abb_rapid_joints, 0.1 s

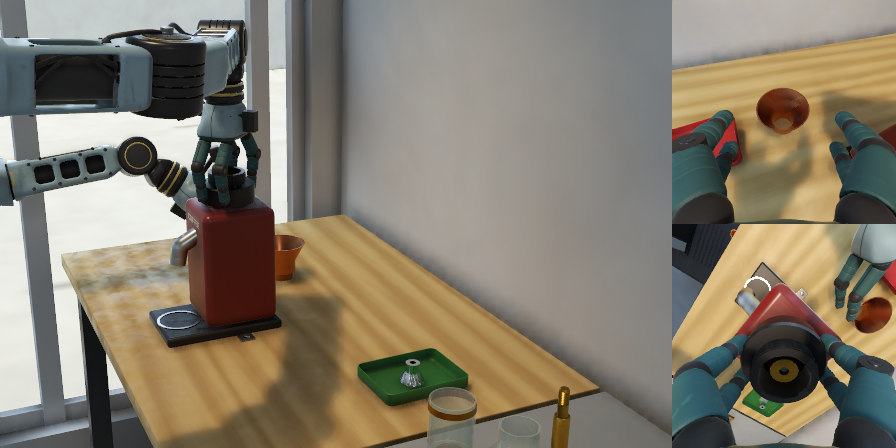R joints 85 8 -88 64 -96 89 -158, 542 -12 225, 0 0 -100, 83 55 0, 68, tips 19 -42 130, 19 43 131, -19 42 131, -19 -42 131. L joints 19 8 -13 80 30 -44 68, 646 131 104, 73 -37 -57, -44 -90 0, 102, tips 18 59 131, 19 -59 131, -19 -59 131, -19 59 131. Torso joints 706. Base. Camera -90 -1253 642, 53 79 -33, 83 -56 1
T_ROB_R: MoveAbsJ [85.0,8.1,-87.5,64.0,-95.6,89.4,-157.7], vmax, fine, tool0;
T_ROB_R: g_MoveTo 68.2;
T_ROB_R: Set_thumb [19.2,-41.8,130.3];
T_ROB_R: Set_index [18.6,42.6,131.4];
T_ROB_R: Set_middle [-18.6,42.0,131.4];
T_ROB_R: Set_ring [-18.6,-41.9,131.3];
T_ROB_L: MoveAbsJ [18.5,8.0,-13.3,79.9,29.6,-43.5,68.3], vmax, fine, tool0;
T_ROB_L: g_MoveTo 102.1;
T_ROB_L: Set_thumb [18.2,59.4,131.2];
T_ROB_L: Set_index [18.6,-58.9,131.1];
T_ROB_L: Set_middle [-18.6,-58.6,130.8];
T_ROB_L: Set_ring [-18.6,59.3,131.2];
Set_torso [706.3];
Set_base [0.0,0.0,0.0];

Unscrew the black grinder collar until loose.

T_ROB_R: MoveAbsJ [85.1,7.6,-87.5,63.2,-95.5,89.4,-158.4], vmax, fine, tool0;
T_ROB_R: g_MoveTo 53.1;
T_ROB_R: Set_thumb [18.1,-16.6,125.8];
T_ROB_R: Set_index [20.1,4.6,121.4];
T_ROB_R: Set_middle [-17.1,5.0,121.4];
T_ROB_R: Set_ring [-17.1,-4.9,121.8];
T_ROB_L: MoveAbsJ [18.6,8.0,-13.2,79.7,29.7,-43.5,68.2], vmax, fine, tool0;
T_ROB_L: g_MoveTo 102.4;
T_ROB_L: Set_index [18.6,-59.4,130.8];
T_ROB_L: Set_middle [-18.6,-59.2,130.9];
T_ROB_L: Set_ring [-18.6,59.1,130.6];
Set_base [0.0,0.3,0.0];
